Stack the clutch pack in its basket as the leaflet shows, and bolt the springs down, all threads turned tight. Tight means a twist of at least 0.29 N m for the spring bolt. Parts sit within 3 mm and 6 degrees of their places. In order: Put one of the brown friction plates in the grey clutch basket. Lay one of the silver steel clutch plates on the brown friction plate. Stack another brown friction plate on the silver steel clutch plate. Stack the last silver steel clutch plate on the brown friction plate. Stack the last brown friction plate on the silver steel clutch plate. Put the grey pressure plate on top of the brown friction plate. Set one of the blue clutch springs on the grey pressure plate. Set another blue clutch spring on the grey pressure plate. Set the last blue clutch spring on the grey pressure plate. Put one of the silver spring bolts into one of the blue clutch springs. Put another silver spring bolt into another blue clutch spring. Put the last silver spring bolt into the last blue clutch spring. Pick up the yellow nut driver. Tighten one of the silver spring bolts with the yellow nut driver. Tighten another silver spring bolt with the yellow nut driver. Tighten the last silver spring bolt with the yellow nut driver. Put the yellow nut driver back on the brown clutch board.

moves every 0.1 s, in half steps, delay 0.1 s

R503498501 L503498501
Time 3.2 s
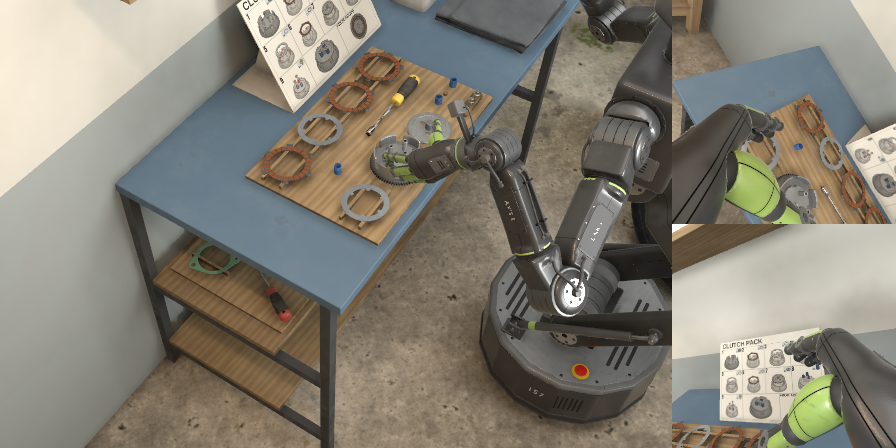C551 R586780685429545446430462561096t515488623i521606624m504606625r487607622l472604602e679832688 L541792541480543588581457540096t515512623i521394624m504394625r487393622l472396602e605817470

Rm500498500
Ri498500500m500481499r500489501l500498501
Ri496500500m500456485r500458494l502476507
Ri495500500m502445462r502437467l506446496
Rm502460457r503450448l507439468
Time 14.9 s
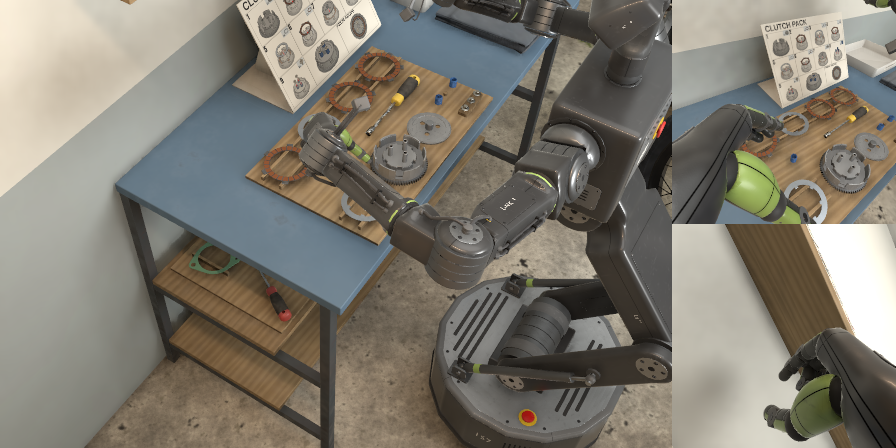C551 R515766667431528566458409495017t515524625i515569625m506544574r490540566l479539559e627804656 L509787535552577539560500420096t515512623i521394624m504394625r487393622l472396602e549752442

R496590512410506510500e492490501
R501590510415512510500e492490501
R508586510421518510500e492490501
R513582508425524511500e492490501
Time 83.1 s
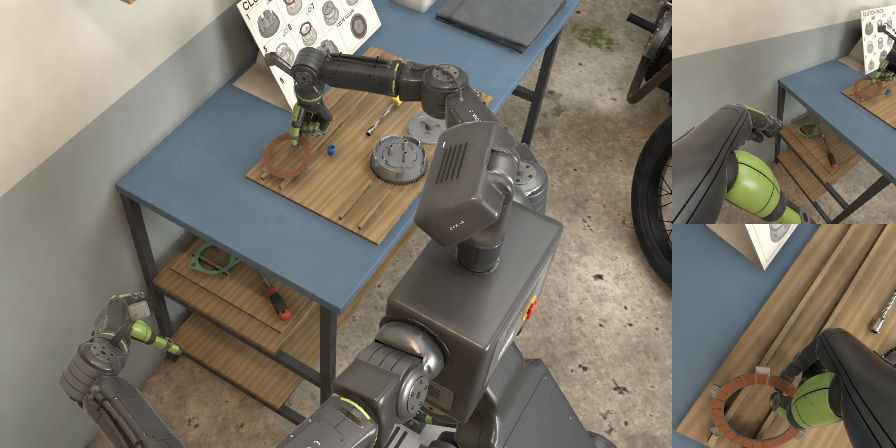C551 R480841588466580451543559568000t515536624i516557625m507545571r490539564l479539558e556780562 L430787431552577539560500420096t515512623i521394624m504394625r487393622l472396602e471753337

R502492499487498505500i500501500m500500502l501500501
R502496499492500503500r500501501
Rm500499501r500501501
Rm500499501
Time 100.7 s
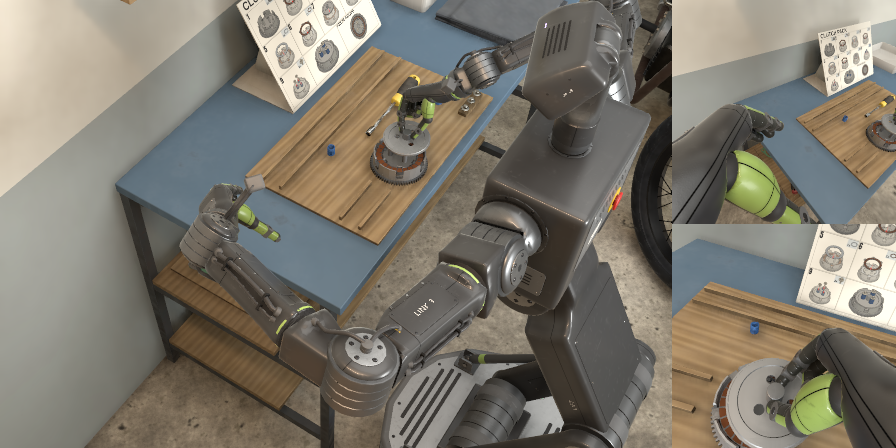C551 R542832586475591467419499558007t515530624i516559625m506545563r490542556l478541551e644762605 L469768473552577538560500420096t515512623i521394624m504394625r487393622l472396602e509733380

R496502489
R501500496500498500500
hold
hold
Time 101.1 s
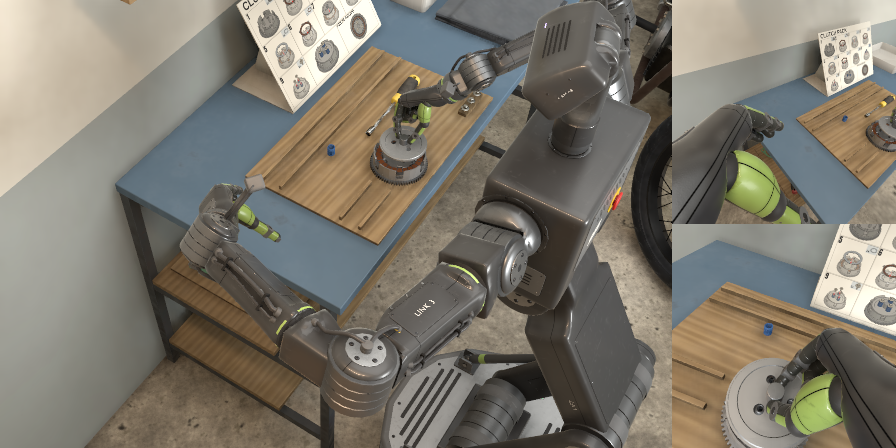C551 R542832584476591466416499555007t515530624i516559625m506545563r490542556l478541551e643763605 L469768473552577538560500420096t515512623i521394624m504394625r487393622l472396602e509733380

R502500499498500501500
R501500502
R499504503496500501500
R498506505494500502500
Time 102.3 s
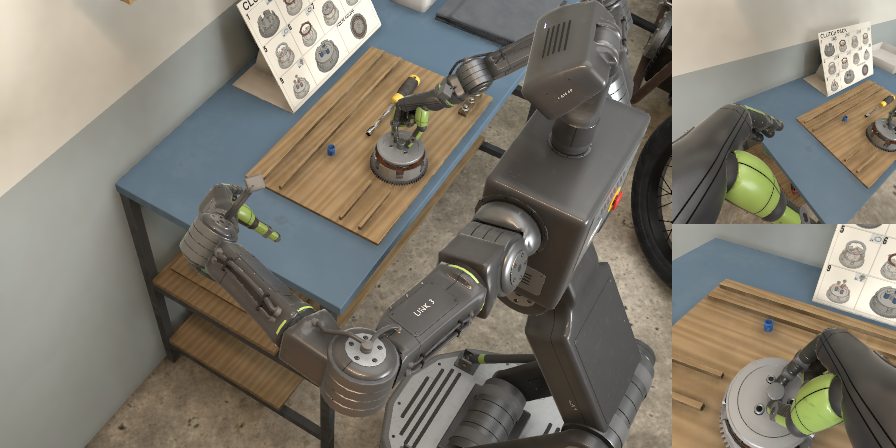C551 R540837585475589463417500556007t515530624i516559625m506545563r490542556l478541551e642764605 L469768473552577538560500420096t515512623i521394624m504394625r487393622l472396602e509733380

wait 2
R502500499
R502504499
R502510499
R502514499
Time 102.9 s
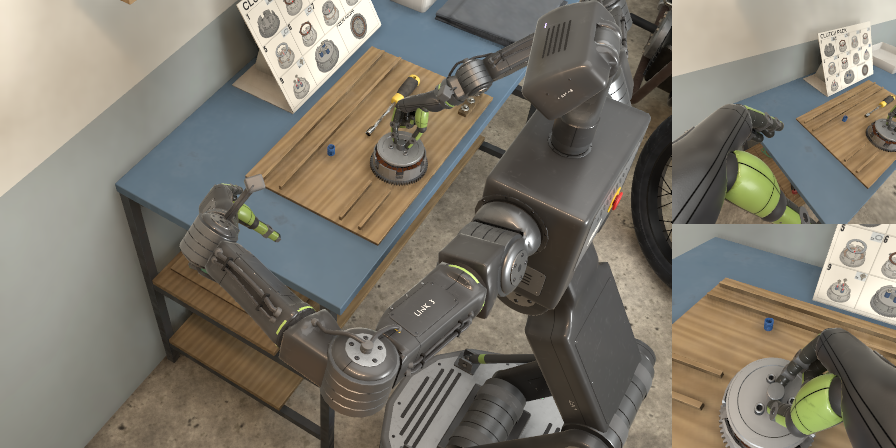C551 R540838585475589463417500556007t515530624i516559625m506545563r490542556l478541551e641765605 L469768473552577539560500420096t515512623i521394624m504394625r487393622l472396602e509733380

R502516499
R502514499t502509498i501492498
R502510499t500503499i500497499
R502506499t500499500i500501500
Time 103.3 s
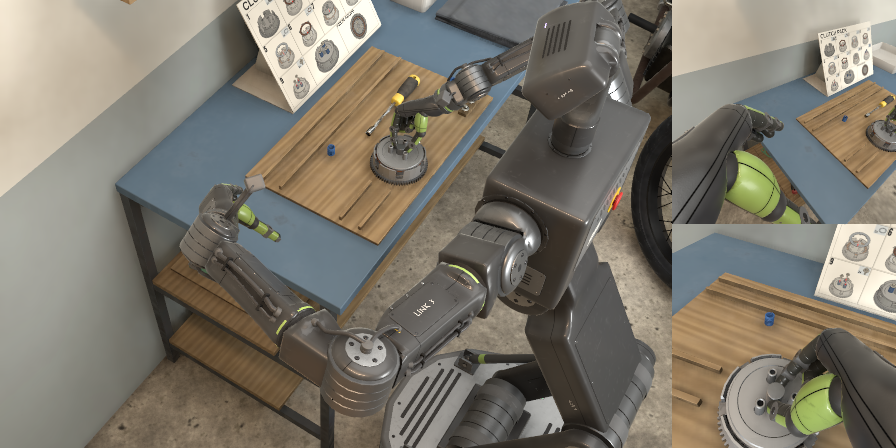C551 R540842585475589463417500556007t515530624i516560626m506545563r490542556l478541551e641767605 L469768473552577538560500420096t515512623i521394624m504394625r487393622l472396602e509733380

Rt500497500i500503500
Rt500495500i500505500
hold
Rt500499500i499504500m500500502r500498502l500499502
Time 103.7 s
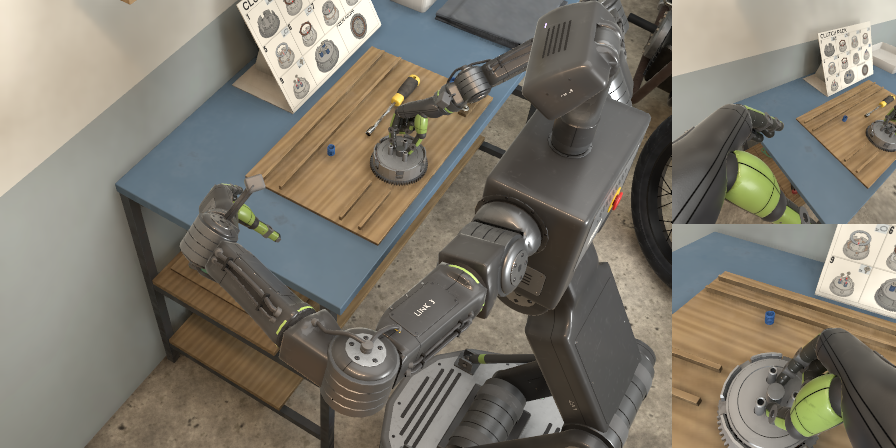C551 R540842585475589463417500556015t515525624i516565626m506545563r490542556l478541551e640767605 L469768473552577539560500420096t515512623i521394624m504394625r487393622l472396602e509733380

R503496501m500499506r500498506l500498505
R504488501m500499504l500499504
R504476499m500499507
R504458501m500501504r500500502l500500502
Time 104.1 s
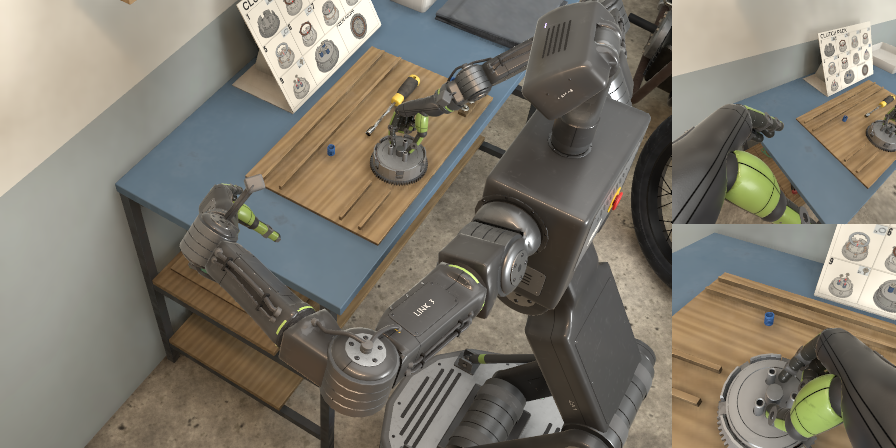C551 R541840585475589463417500556015t515526624i515567626m506544568r490540562l478540555e641766605 L469768473552577538560500420096t515512623i521394624m504394625r487393622l472396602e509733380

R506446506500504500500t500498500i500503499m500501504r500500502
R516454522499512498500m500500502r500500502
R526470538499520498500i500502500m500500502r500500502l501500502
R535484552501528497500r500500502
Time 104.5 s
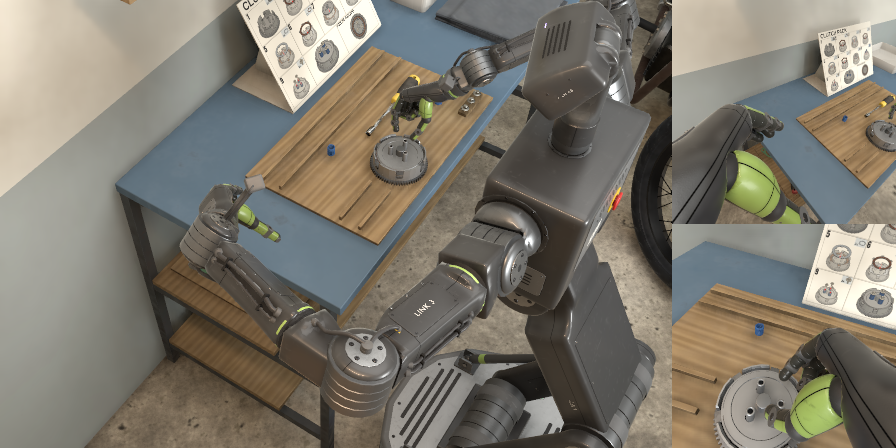C551 R543831588473590464421501561017t515524624i515570625m506544572r490540564l478540557e645762604 L469768473552577538560500420096t515512623i521394624m504394625r487393622l472396602e509733380

R542494560501532497500m500500502r500500502
R545498565501534497500l500500501
R544500565501536496500m500499501
R544500565501536496500
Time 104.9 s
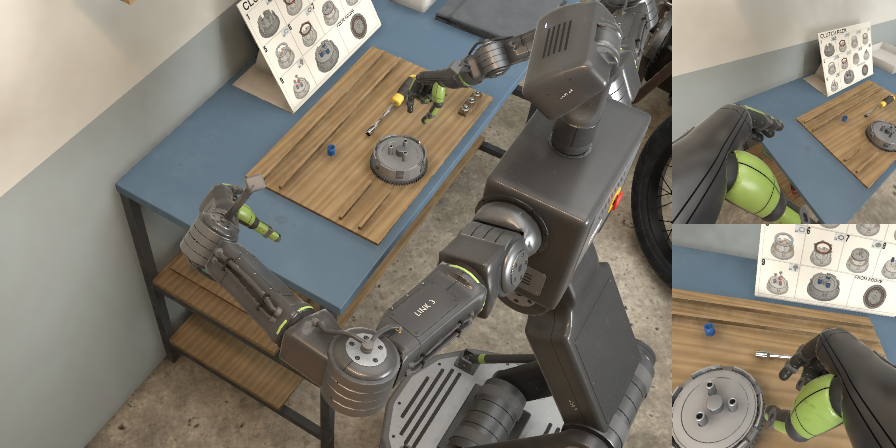C551 R553830604467591474440502580018t515524624i515570626m506544574r490540566l479539559e654757601 L469768473552577538560500420096t515512623i521394624m504394625r487393622l472396602e509733380

R543498564501536497500
R544498565503536497500
R543498564502536495500
R543500564501536496500
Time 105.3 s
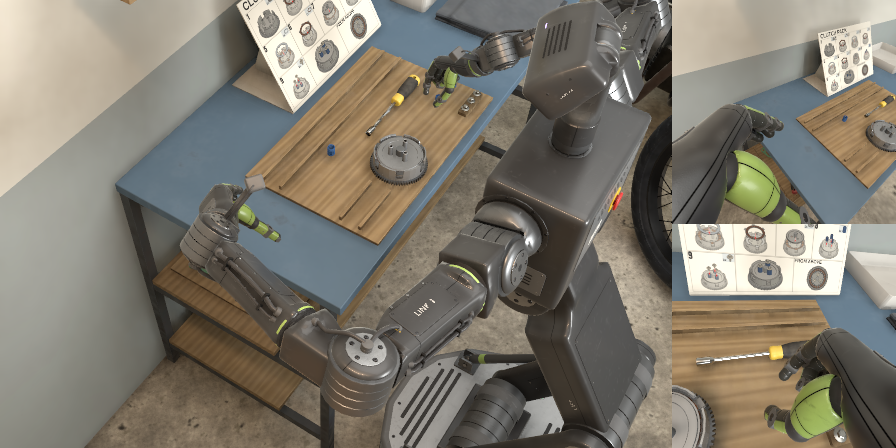C551 R560830617464592483461502592017t515524624i515570626m507543574r490540566l478539559e657755600 L469768473552577538560500420096t515512623i521394624m504394625r487393622l472396602e509733380

R543502564501536497500
R542508562503536497500
R539516558502536495500
R536526555501536496500
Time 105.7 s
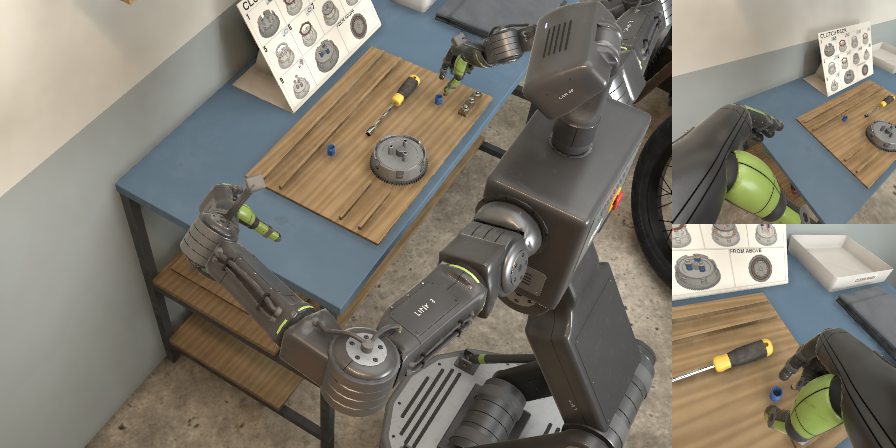C551 R570832631463593494487502599017t515524624i515570626m507543574r490540566l478539559e659754599 L469768473552577538560500420096t515512623i521394624m504394625r487393622l472396602e509733380

R536532555501536497500
R534536550501534497500
R529536543501532497500
R524528532501524497500
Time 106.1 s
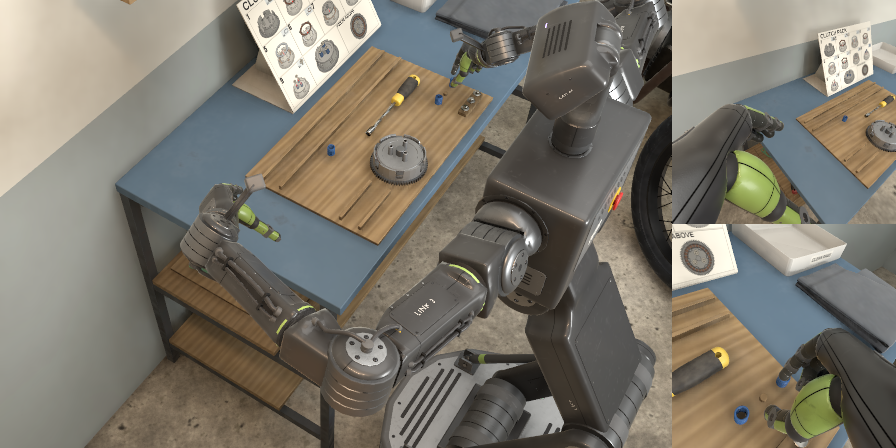C551 R578840644465594505516501599017t515524624i515570626m507543574r490540566l478539559e655758601 L469768473552577538560500420096t515512623i521394624m504394625r487393622l472396602e509733380

R515516520501514497500
R507506508
hold
R502498499
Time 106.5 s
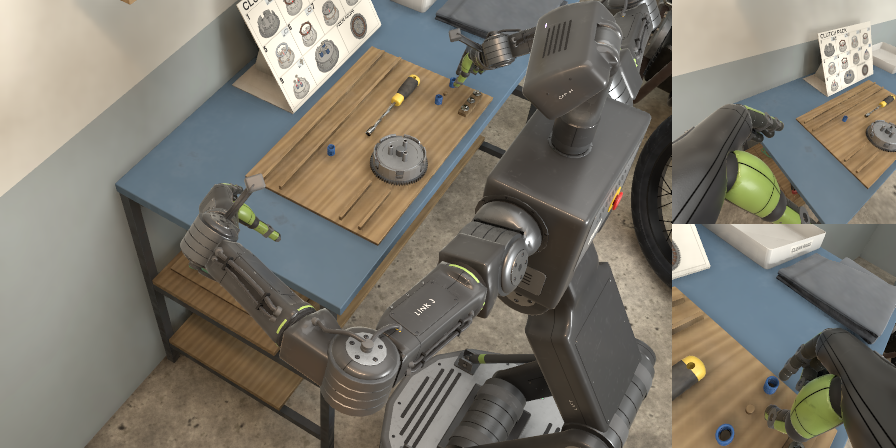C551 R580843647467594507522500597017t515524624i515570626m507543574r490540566l478539559e654759601 L469768473552577538560500420096t515512623i521394624m504394625r487393622l472396602e509733380

hold
R500500500
R499506509502502499500
R496514520
R495524523
R496528520t500505500i500494500
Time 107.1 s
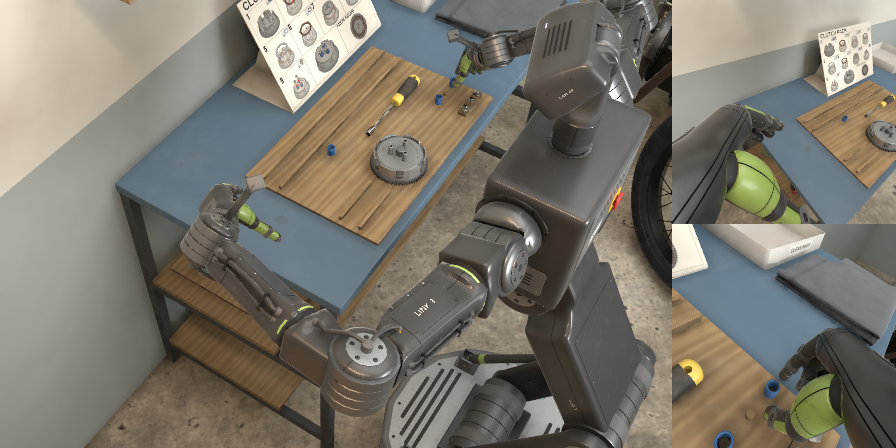C551 R579845650467594508523500597017t515524624i515570626m507543574r490540566l478539559e651762602 L469768473552577538560500420096t515512623i521394624m504394625r487393622l472396602e509733380

R499524511
R501516502i500494500
Rt500504500i500494500
Rt500504500i500494500
